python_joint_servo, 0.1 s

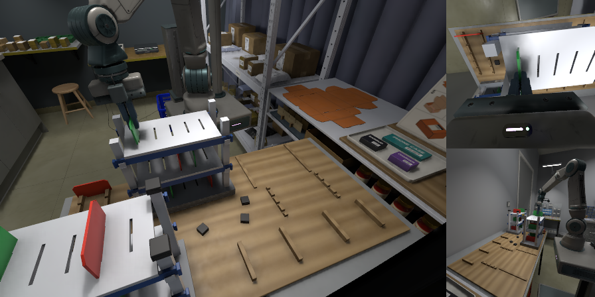R joints 23 7 -26 111 10 62 133, 361 -290 1133, 9 5 -99, 11 99 6, 3. Torso joints 557. Base. Camera 881 -273 1420, -70 33 -63, 44 90 -1
arm.servo_j([0.404, 0.127, -0.453, 1.929, 0.179, 1.077, 2.315])
arm.gripper.move(0.003)
torso.move(0.557)
base.move(0.000, 0.000, 0.000)

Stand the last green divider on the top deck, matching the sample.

arm.servo_j([0.392, 0.122, -0.451, 1.936, 0.154, 1.073, 2.340])
arm.gripper.move(0.000)
